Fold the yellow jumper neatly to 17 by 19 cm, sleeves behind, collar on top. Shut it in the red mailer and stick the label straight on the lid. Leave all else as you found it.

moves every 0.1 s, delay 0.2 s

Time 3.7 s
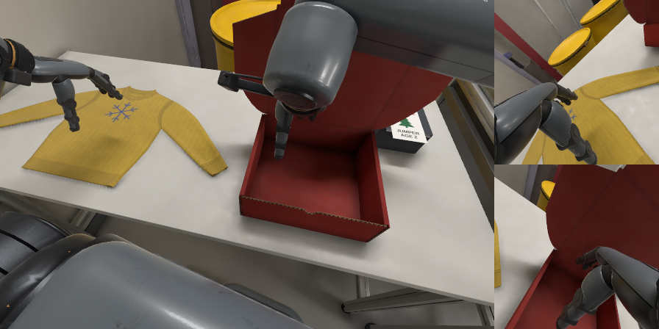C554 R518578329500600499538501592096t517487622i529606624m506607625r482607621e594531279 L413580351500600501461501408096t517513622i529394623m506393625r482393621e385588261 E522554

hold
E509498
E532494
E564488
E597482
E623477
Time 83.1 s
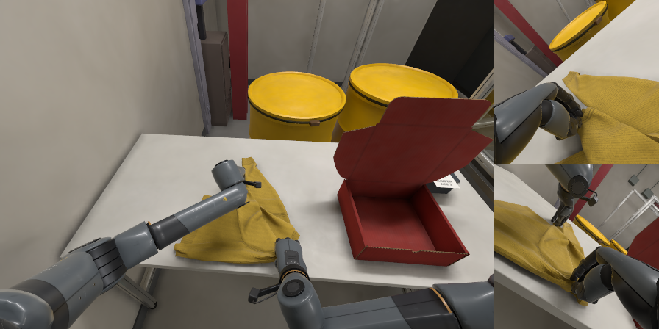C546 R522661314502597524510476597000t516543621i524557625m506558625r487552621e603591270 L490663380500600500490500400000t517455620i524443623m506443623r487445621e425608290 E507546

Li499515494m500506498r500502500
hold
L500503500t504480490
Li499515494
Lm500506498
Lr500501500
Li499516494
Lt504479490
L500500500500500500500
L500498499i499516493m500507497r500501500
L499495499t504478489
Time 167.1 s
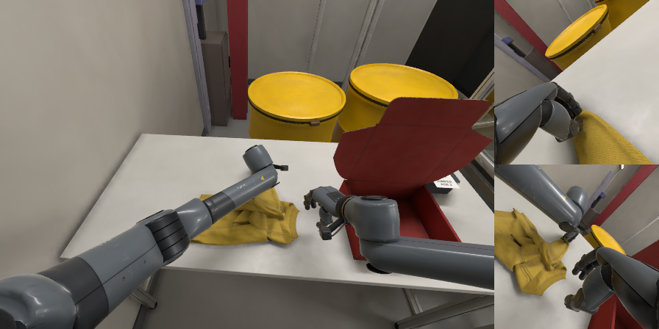C546 R546636334498600509476491597041t517518624i526576625m506576625r485576621e622556258 L511663397500600501493501400004t518459620i525440622m506437623r486437621e456600301 E507546

L499504500t500505501
Lt500506501i500497501m500498501r500498500
Lt500504501i500496501r500499500
Lt500498500i500499501m500499501r500501500
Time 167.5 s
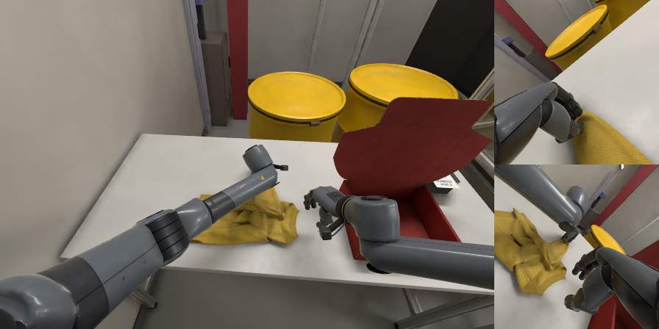C546 R546636334498600509476491597041t517518624i526576625m506576625r485576621e622556258 L511663398500600501493501400009t517465622i525440623m506438623r486440621e456600301 E507546

Lt500491498i500502500m500501500
L499504499t501486496i500506498m500503499
Lt501488496i500506498m500503499
Lt501491497i500505498m500503499r500501500
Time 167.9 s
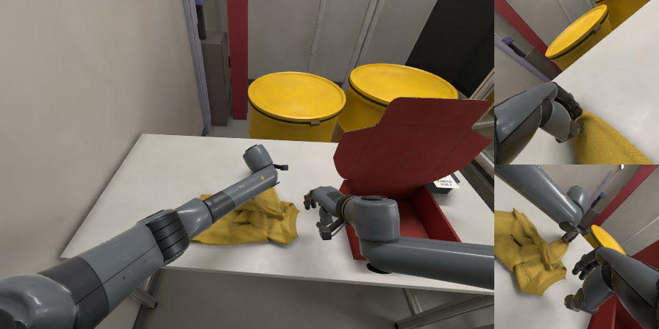C546 R546636334498600509476491597041t517518624i526576625m506576625r485576621e622556258 L511663397500600501493501400002t518459621i525441623m506439623r486441621e456600301 E507546

Lm500502500
hold
Li500506499r500501500
Lm500502500
Lr500501500
Lt501492497i499507498r500502500
Lt501491497m500502500
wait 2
Lt501490497i499507498m500502499r500501500
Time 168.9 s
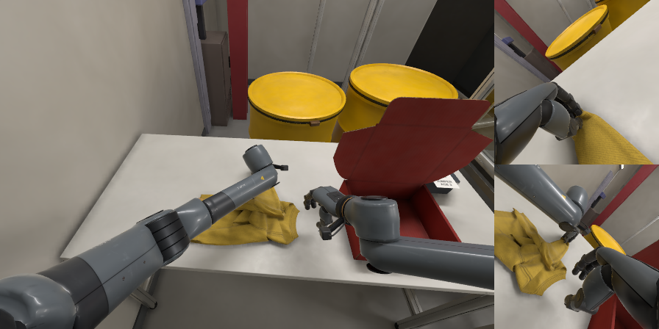C546 R546636334498600509476491597041t517518624i526576625m506576625r485576621e622556258 L511663397500600501493501400000t517456621i525442624m506443623r487445621e456600301 E507546

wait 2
Lt502490496i499509497m500503499r500501500
L500499500500500500500
L499497500
L499494499t502489496r500501500
L498491497m500503499
L498488496500501500500
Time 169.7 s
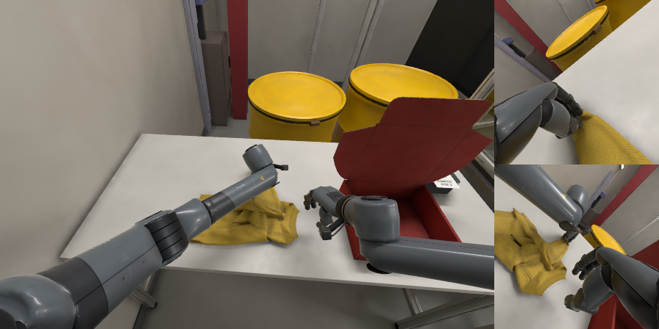C546 R546637334498600509476491597041t517518624i526576625m506576625r485576621e622556258 L511662397500600501493501400000t517456621i525442624m506443623r487446621e454601300 E507546

L498486496
L498485495501501500500i499510497
L497485494501501500500e484502500
L496485492501502500500m500504499r500501500
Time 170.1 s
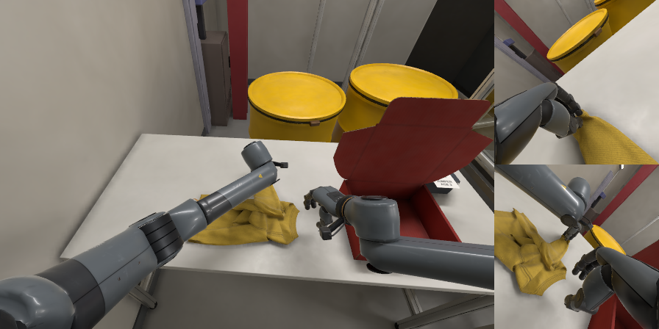C546 R546636334498600509476491597041t517518624i526576625m506576625r485576621e622556258 L510657395500600501492501400000t517456622i525442624m506443624r487446621e451602300 E507546

L496484492501503500500t502488495
L495482490502504499500
L495480486503505499500i499510496
L493479483504506499500
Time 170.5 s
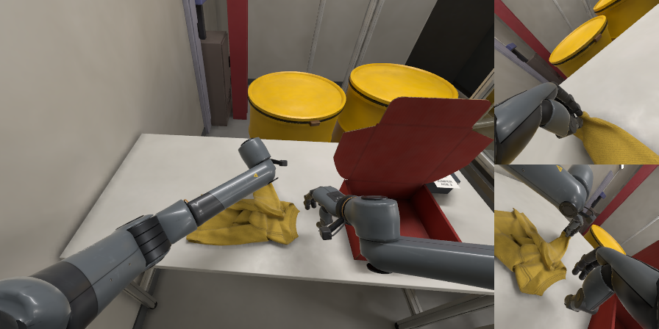C546 R546636334498600509476491597041t517518624i526576625m506576625r485576621e622556258 L509650392501600504489504401000t517456622i524442624m506444624r487447621e443604298 E507546

L492479481504506499500
L491481479503506500500
L491482477503506499500
L490485476504506499500
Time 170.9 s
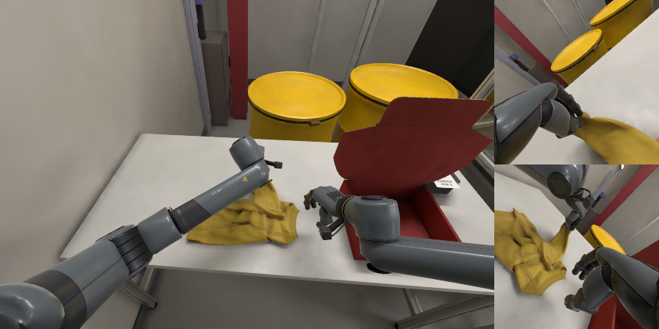C546 R546636334498600509476491597041t517518624i526576625m506576625r485576621e622556258 L506641385503599510480510402000t517456622i524442624m506444624r487447621e433608293 E507546

L489489476504506499500e473504484
L487494476504507499500
L486499476504508498500
L485502475504508498500
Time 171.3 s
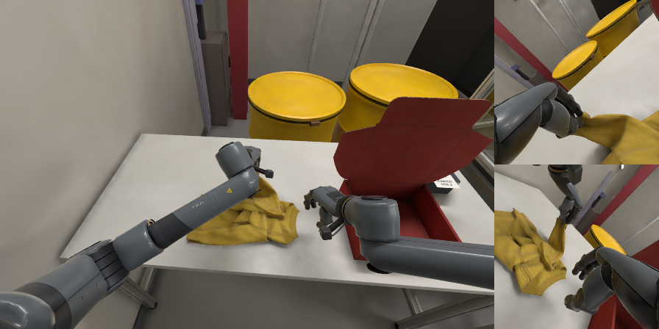C546 R546636334498600509476491597041t517518624i526576625m506576625r485576621e622556258 L502635375505599516472516406000t517456622i524442624m506444624r487447621e422610286 E507546

L484503475504508498500
L483504474504509498500
L482506475505509498500
L481507476505508497500
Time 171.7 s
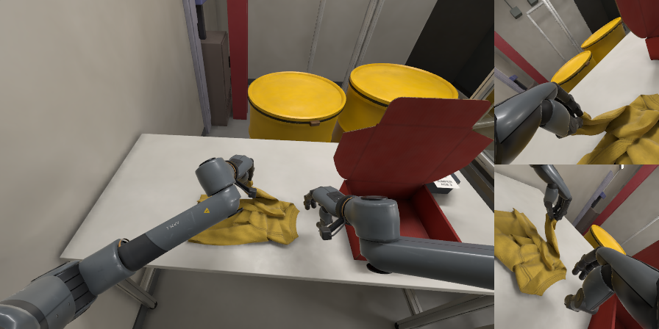C546 R546636334498600509476491597041t517518624i526576625m506576625r485576621e622556258 L495636364510597521461524411000t517456622i524442624m506444624r487447621e409611275 E507546

L482507478504507497500
L484507480504507498500
R500500500 L485508482504507498500
L486510484503506498500
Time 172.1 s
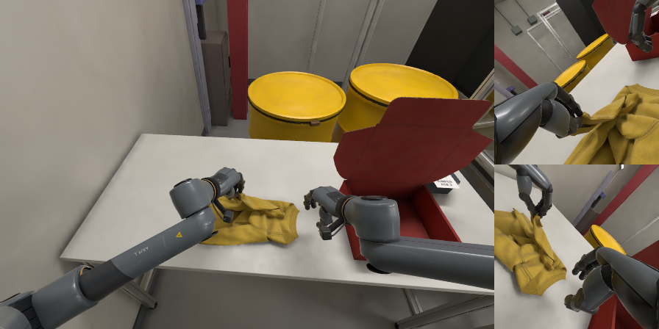C546 R546636334498600509476491597041t517518624i526576625m506576625r485576621e622556258 L488638354517595526452531418000t517456622i524442624m506444624r487447621e398608262 E507546

L487513486503505498500
L488516488503504498500
L488517489502504498500
L490517490502504498500
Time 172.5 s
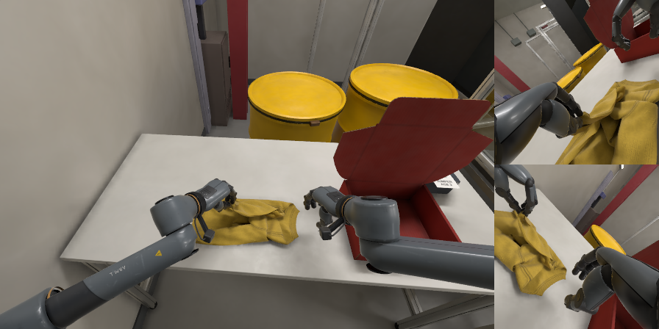C546 R546636334498600509476491597041t517518624i526576625m506576625r485576621e622556258 L482643347522593530446537425000t517456622i524442624m506444624r487447621e392606252 E507546

L491517491502504498500
L491517492502503498500
L492515494502502498500
L495512496502502499500
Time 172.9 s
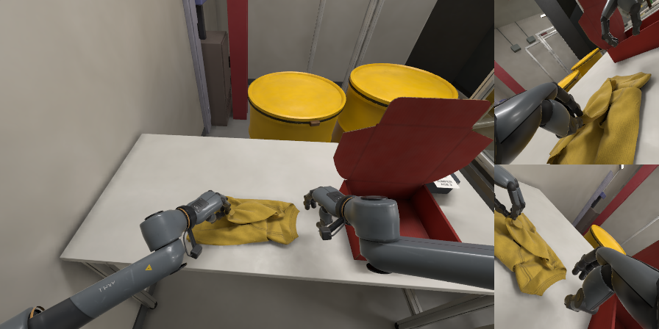C546 R546636334498600509476491597041t517518624i526576625m506576625r485576621e622556258 L478650343526591531443541429000t517456622i524442624m506444624r487447621e390604246 E507546

L498505498
hold
L500500500
hold
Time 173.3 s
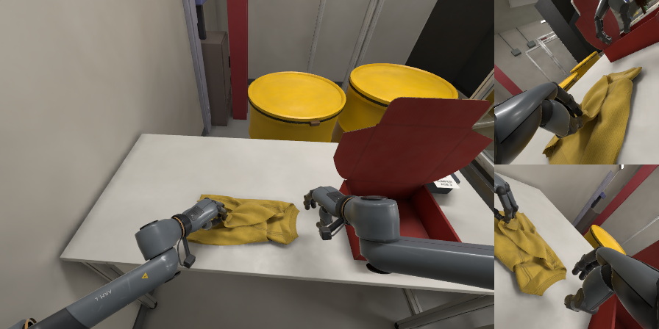C546 R546636334498600509476491597041t517518624i526576625m506576625r485576621e622556258 L476654342528590533442543431000t517456622i524442624m506444624r487447621e391604244 E507546

hold
L498502500
L496504501
L495505502
L495505502
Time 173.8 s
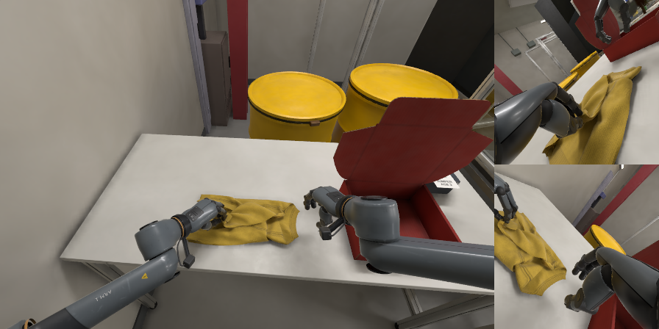C546 R546636334498600509476491597041t517518624i526576625m506576625r485576621e622556258 L475655342528590533442543431000t517456622i524442624m506444624r487447621e390604244 E507546

L496504502
L496504501
L496503501
L496502501
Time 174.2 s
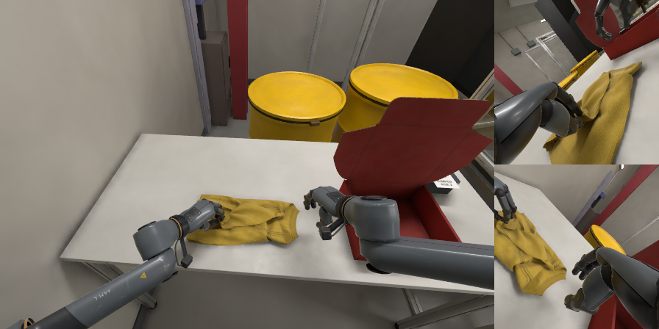C546 R546636334498600509476491597041t517518624i526576625m506576625r485576621e622556258 L473657343528590533442543431000t517456622i524442624m506444624r487447621e390604244 E507546

L498501500t501493497i499508497m500502499r500499500
L499501500t500502500i500502499m500499500r500495500
L499500500t500511502i500496500m500494501r499493499
L499499500t500512502r499492500
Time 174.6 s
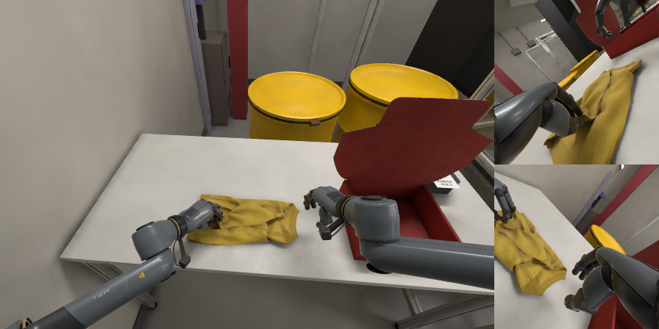C546 R546636334498600509476491597041t517518624i526576625m506576625r485576621e622556258 L472658343528590533442543431000t517457622i524442624m506444624r487446621e390604244 E507546

L499499499t500511502i500495501m500495501
Lt500505501m500498500
L500500500t500501500i500499500
Lt500501500i500498500m500498500r500498500
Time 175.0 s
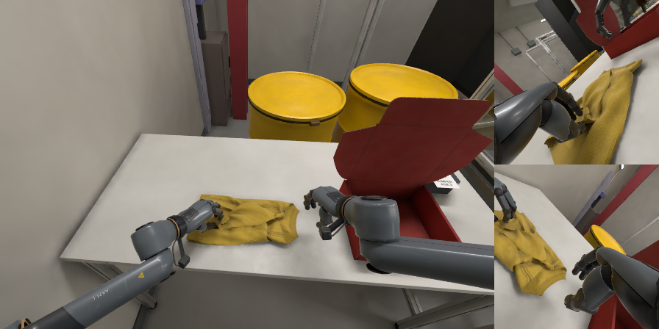C546 R546636334498600509476491597041t517518624i526576625m506576625r485576621e622556258 L472658343528590533442543431015t517469624i525438625m506438625r486438621e390603244 E507546

L500500500t500503500i500496500m500496500r500496500
L499500499t500502500i500498500m500498500r500497500
L499499499t500507500i501494500m500494500r499493500
L499498499t500502500i500499500m500499500r500498500
L498497500499500501500t500506500i501494500m500494500r499494500
L497495500497500502500t500501500i500499500m500499500r500499500
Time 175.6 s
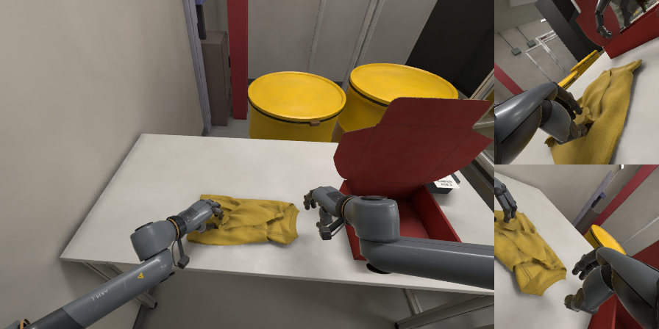C546 R546636334498600509476491597041t517518624i526576625m506576625r485576621e622556258 L471657343528590533442543431024t517473624i525433625m506433625r486433621e389603244 E507546

L496490500497500502500t500505500i500495500m500495500r500495500
L494487501497500503500t500501500i500499500m500499500r500499500
L492484501497500503500t500504500i500496500m500496500r500496500
L491484501496500503500t500501500i500499500m500499500r500499500
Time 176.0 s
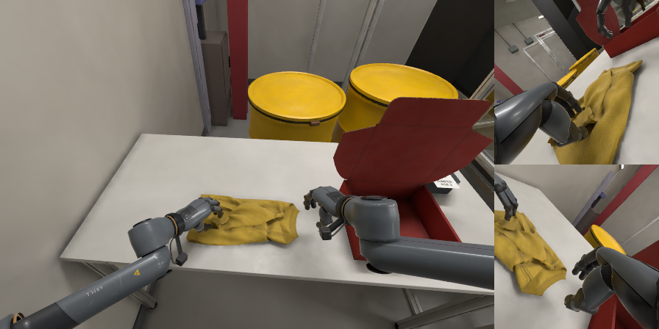C546 R546637334498600509476491597041t517518624i526576625m506576625r485576621e622556258 L470654342526592530441539430031t517477624i526429625m506429625r485429621e385598247 E507546

L490486501496500503500t500504500i500497500m500497500r500497500
L490488501496500503500t500502500i500499500r500499500
L490491502496499503500t500503500i500498500m500498500r500498500e489478512
L490494503496497503500
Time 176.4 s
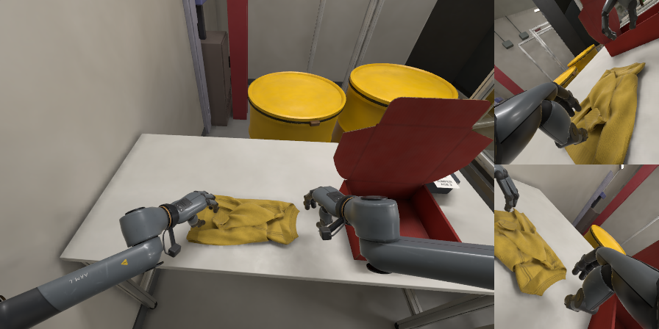C546 R546636334498600509476491597041t517518624i526576625m506576625r485576621e622556258 L466648343521595525439533428036t517480624i526427625m506427625r485426621e379589252 E507546

L489496504495496503500
L487496506495496504500i500499500m500499500
L486497508495496504500
L486497509496496503500
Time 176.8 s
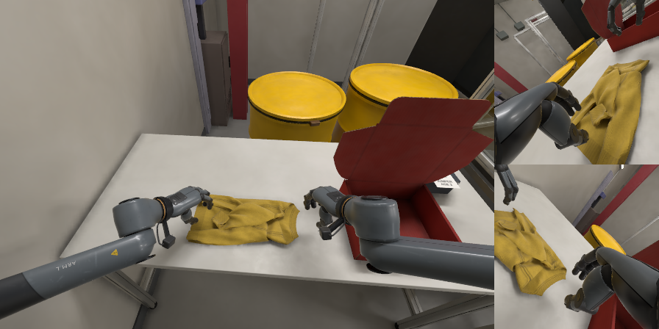C546 R546636334498600509476491597041t517518624i526576625m506576625r485576621e622556258 L461645344516597519441525423040t517481624i526425625m506425625r485425621e377582256 E507546

L486498510496496503500
L486498511496496503500r500499500
L485499511496496503500
L485499510496497503500
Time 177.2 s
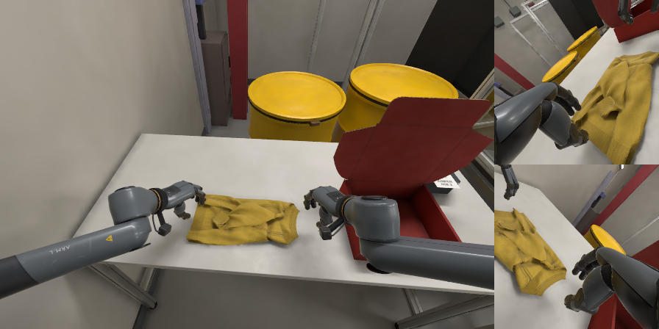C546 R546636334498600509476491597041t517518624i526576625m506576625r485576621e622556258 L454644348510599514445517418040t517482624i526425625m506425625r485425621e376577260 E507546

L486499510496497503500
L487499510497497503500
L492500506498498502500
hold
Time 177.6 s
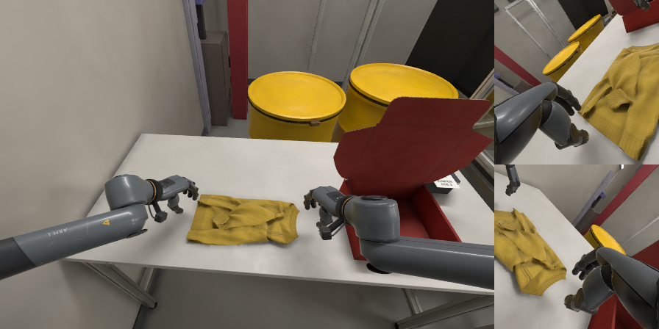C546 R546636334498600509476491597041t517518624i526576625m506576625r485576621e622556258 L448644353505600508449510415041t517482624i526425625m506425625r485424621e375573264 E507546

L500500500500500500500
hold
R499500500t500501500i500499500r500499500 L501500499r500501500
R495502499499500500500m500499500 L503501495
R491505498t500502500i500498500m500498500r500498500 L505502491499499500500t500498500i500501500m500501500r500502500
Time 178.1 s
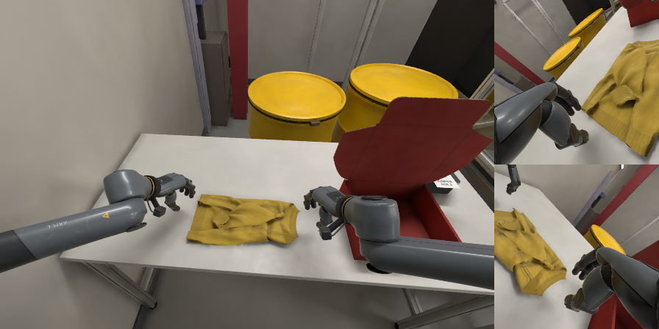C546 R546636334498600509476491597041t517518624i526576625m506576625r485576621e622556258 L446644354504600507449508414041t517482624i526425625m506425625r485424621e375572265 E507546

R488506497499500499500t500505500i500498500m500499500 L507503488499498500500m500502500
R486507497498500499500t500502500i500498500m500498500r500498500 L508503486499498501500t500497500i500503500m500503500r500503500
R484508497t500503500i500498500r500498500 L508504485499498501500t500495499m500502499r500502500
R484510497498500500500t501508498i500495499m500497499r500497500 L508505485499498501500t500498500m500503500r500503500
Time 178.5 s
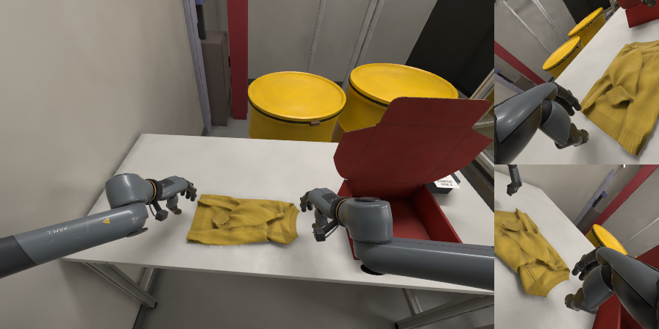C546 R542638333499600507476493597036t517521624i526574625m506575624r485574621e620560262 L449645350504600506451507413038t517480624i526426625m506426625r485426621e375575262 E507546

R485511497t500499500i500499500m500499500 L509505485498498501500t500497500i500502500m500501500
R485510497498499499500t500504500i500497500m500498500r500496500 L509506485498497501500t501493499i500504499m500503500r500503500
R485511498t500498501i500499501r500498500 L509507486498497501500t500500499i500501500m500501500
R486512498498500500500i500499500m500500501r500496500 L509507487498497500500t500495499i500503499m500502499r500503500
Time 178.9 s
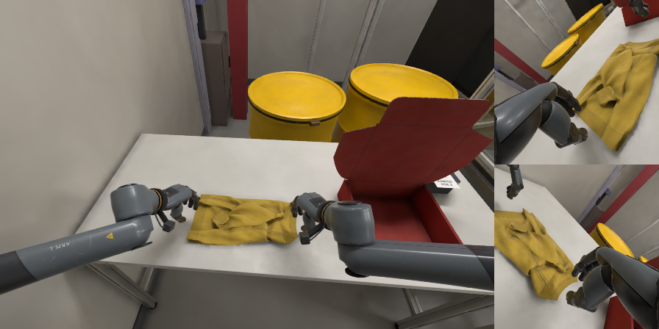C546 R535643332499600504475495597030t517525623i526571624m506572624r485571621e617565266 L452647343502600504454505412032t517477624i526428625m506428625r485429621e376578260 E507546

R488513498498500500500t500507499i500496499m500498500 L507507489499498500500t499501501i500501501m500502500
R490513498498500499500t500504500i500496500m500495500r500496500e492508510 L506508490499498501500t500501500i500501500m500501500r500504500
R492513499498500499500r500498500e493506509 L506509493498497501500t500496499i500503500m500502500
R494512500i500498500m500495500r500498500 L506509496498497501500t500497500i500504500m500504500
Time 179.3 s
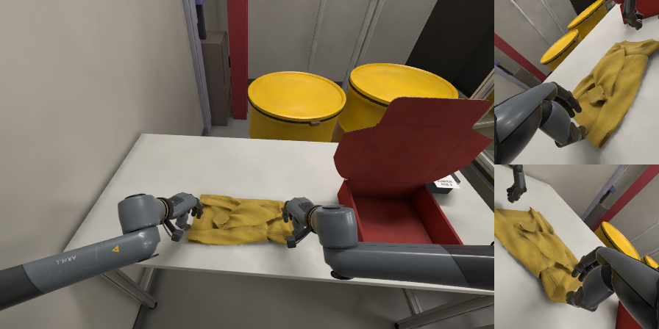C546 R530648331500600501475499597025t517527623i525568624m506571625r486567621e613570271 L456651338501600502457503410026t517473623i526431625m506431624r486432621e378583257 E507546

R495512500499500500500t500503499i500498499m500499499 L504509498499498501500t500497500i500502500m500501500
R496513500t500509498i500495499m500498499r500498500 L503509497500498500500t501494499i500504499m500501499r500501500
R496512500t500501500i500500501m500499500r500499500 L503509498500498500500t500499501i500502500m500503500
R498511500t500503499i500498500m500498500r500499500 L502508498500498500500t500499500i500502500m500501500r500502500
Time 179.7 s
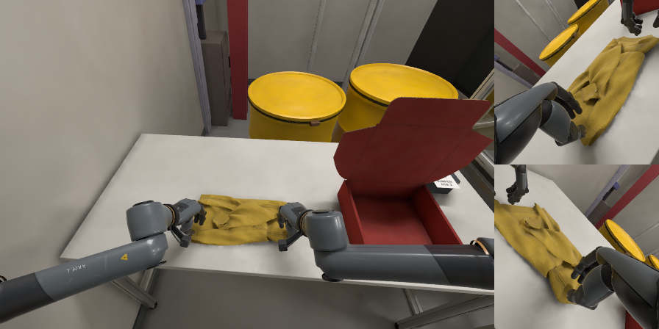C546 R527654331501600499475501597018t517530623i525564624m506566624r486565621e611574273 L458655336500600500461500408021t517471623i525434625m506433624r486435621e380588257 E507546

R498510500t500496502i500501501m500500501 L502508499500498500500t499503501i500499501m500500501r500501500
R499510500t500499500i500498499r500499500 L501508499t499500500i500500501m500499500r500501500
R499509500t500505499i500496499m500499500 L501507500500499500500t500495499i500503499m500501500
R500508500t500501500i500499500m500499500r500498500 L501506500500499500500t500499500i500502500m500502500
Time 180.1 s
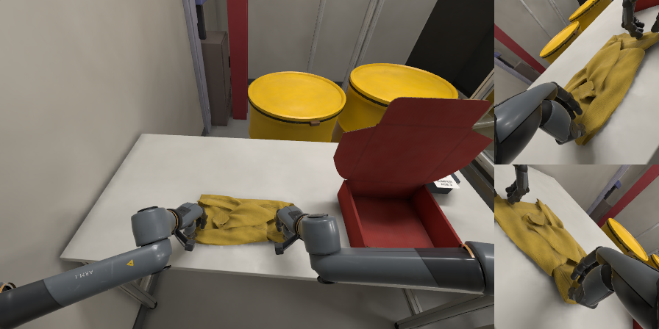C546 R526658331501600499475501597015t517532623i525563625m506565624r486564621e609577273 L459658335500600500463500407019t517470623i525436625m506434624r486436621e381591256 E507546

Rt500499501i500501501 L500504500500499500500t501497500i500503499m500501500
R500501500t500501500i500499500m500499500r500495500 Lt501493498i500505499m500502499r500505500
Rt501506498i500496499m500497499 Lt501489497i499507498m500503499
Rt500505499i500497499r500496500 Lt501492498r500505500
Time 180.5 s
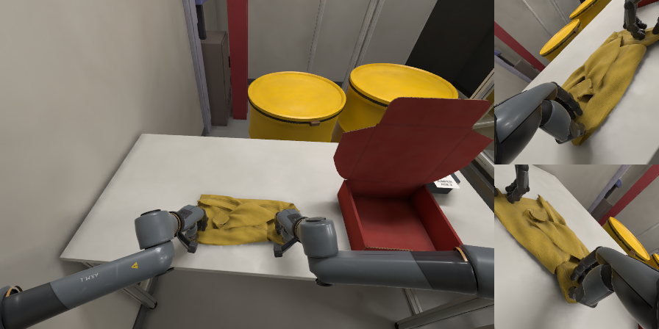C546 R526661331501600499475501597014t517533623i525562625m506564625r486562621e609578273 L459661335500600500465500406014t517467623i525438624m506436624r486437621e382592256 E507546

Rt500501500i500499500m500499500 Lt499507502i500495501m500500501r500497500
Rt500497501i500502500 Lm500499501
R500501500r500499500 L500501499
R500500500i500501500r500499500 L500500500
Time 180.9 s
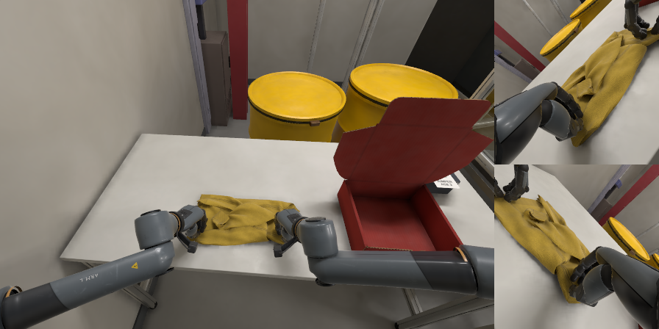C546 R526661331501600499475501597007t517537622i525559624m506562624r486558621e609578273 L459660335500600500465500406007t517463622i525441624m506438624r486440621e382592256 E507546

hold
hold
hold
hold
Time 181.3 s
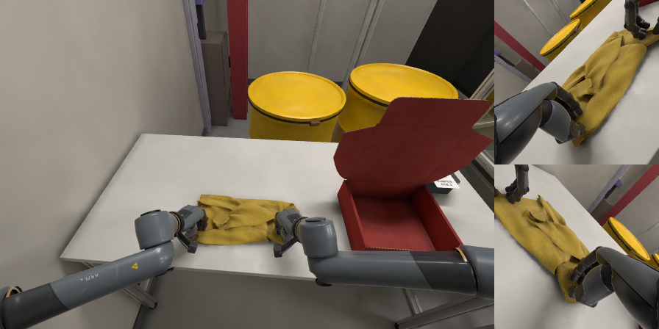C546 R526661331501600500475501597010t517534623i525560624m506562624r487557621e609578273 L459660335500600500465500406015t517469623i525437624m506437624r486437621e382592256 E507546

hold
R500501500 L500501500
R500502500t500499500 L500502500
R500503500 L500503500
R500503500
R500503500 L500502500
R500503499 L500503500
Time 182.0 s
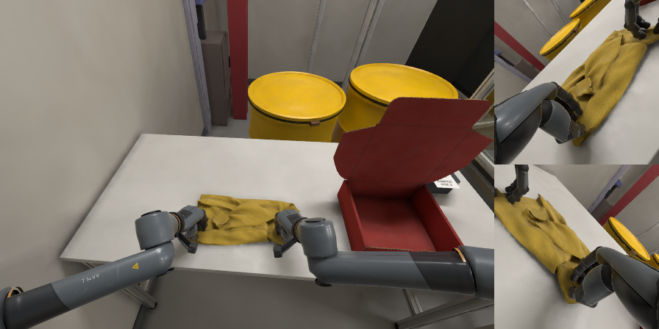C546 R526662331501600500475501597011t517534623i525560624m506562624r487557621e608579273 L459661335500600500465500406015t517469623i525437624m506437624r486437621e383593256 E507546

R500503499 L500503499
R500503500 L500502499
R500503500 L500502500
L500502500
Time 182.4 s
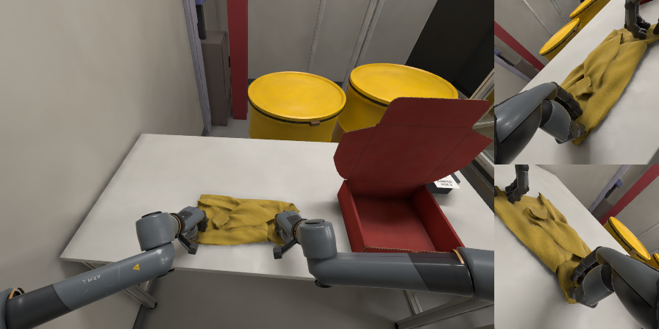C546 R526663331501600500475501597011t517534623i525560624m506562624r487557621e608580273 L459662335500600500465500406015t517469623i525437624m506437624r486437621e383593255 E507546

Ri500501501 L500502500
L500502500
R501503500 L500502500t500501500
L500503500
R502503499
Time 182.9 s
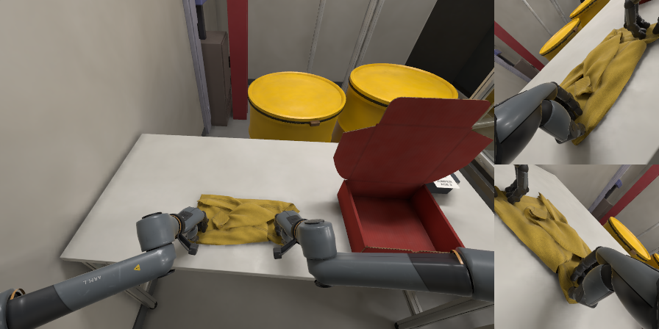C546 R526664331500600500475500597011t517534623i525560624m506562624r487557621e608580273 L459663335500600500465500406015t517469623i525437624m506437624r486437621e383594256 E507546

R503503499
R504503499 L499502500t501501500i500500501
R504503499
R505503499 L499503500
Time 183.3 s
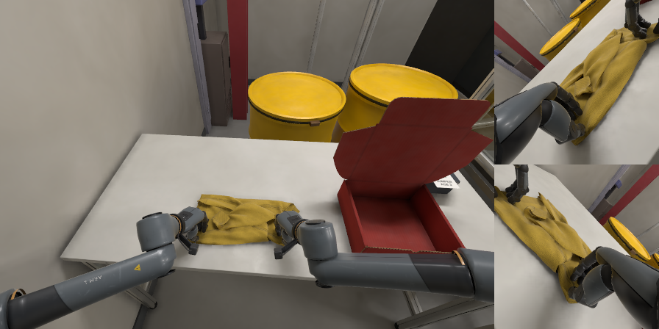C546 R527663331500600500475500597011t517534623i525560624m506562624r487557621e609580272 L459663336500600500465501406015t517469623i525437624m506437624r486437621e383594256 E507546

R505503499 L499503501
R506503499t499499501 L498503500
R506503498 L498503500i500499500
R506503498 L498503501t500500501
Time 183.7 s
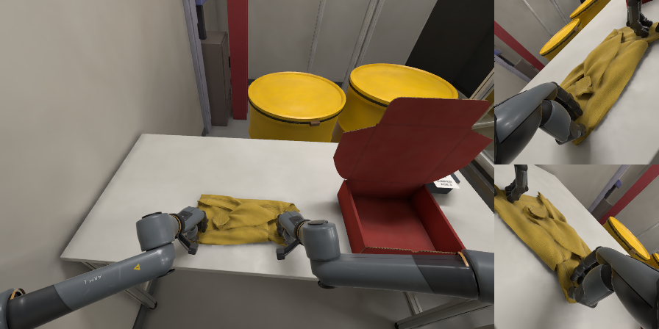C546 R528663331500600500475500597011t518534623i525560625m506562624r487557621e610579272 L459663336501600500464501407016t517470623i525438625m506437624r486437621e383594256 E507546

R506503498r500499500 L498503501
R507504499t500499500 L497502501t499500501m500500501
R507504499
R507503498 L498503501t499501500i500499500
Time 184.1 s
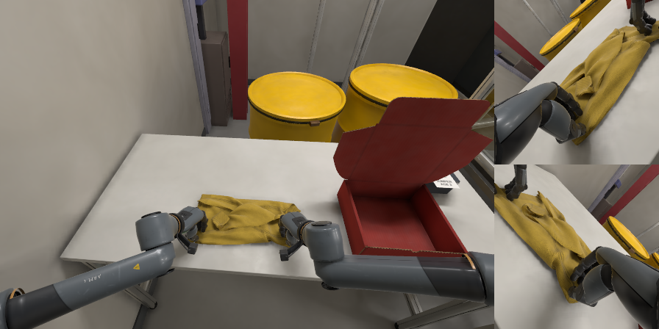C546 R530663330500600500475500597010t517534623i525561625m506562624r487556621e611578270 L458663336501600500465500406015t518469624i525437625m506437624r486437621e383593256 E507546

R507503498 L498503501
Lm500499500
Lt499501500i500499500
hold
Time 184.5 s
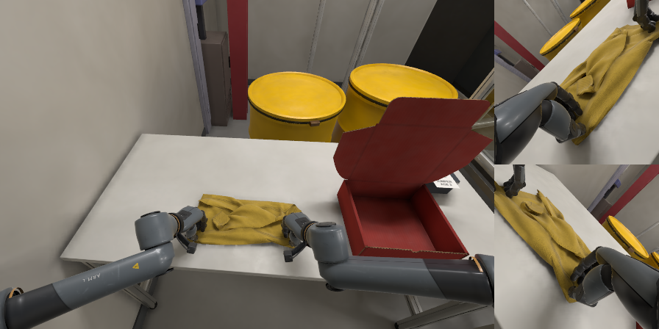C546 R532663329500600500475500597010t517534623i525561625m506562624r487556621e612578269 L458663336501600500465500406015t517469624i525437625m506438625r486437621e383593256 E507546

hold
R502500500r500501500 L499499500t499502499i500499500m500498500r500499500
R502496499t499497500i500501500m500501500r500504500 L499495500t499503499i500498500m500497500
R501492500t499496500i500503500m500502500r499507500 L500492500m500498500
R500489500t500496500r499508500 L500490500t500502500r500498500
